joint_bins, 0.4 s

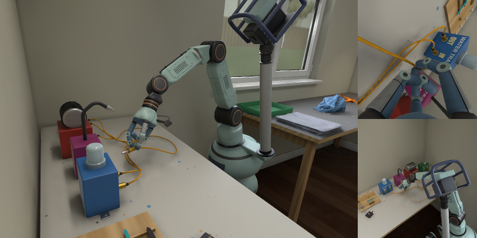R joints -11 7 98 30 28 -26, 590 175 894, 51 37 -78, 81 11 58, 15, tips 0 29 102, 9 -1 141, -9 0 141. Torso joints 49. Base. Camera 833 855 1243, -50 -81 -32, -86 51 4

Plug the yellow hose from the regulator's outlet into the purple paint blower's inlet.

149 126 127 125 127 166 34 128 128 128 128 128 128 128 128 128 128 128 128 128
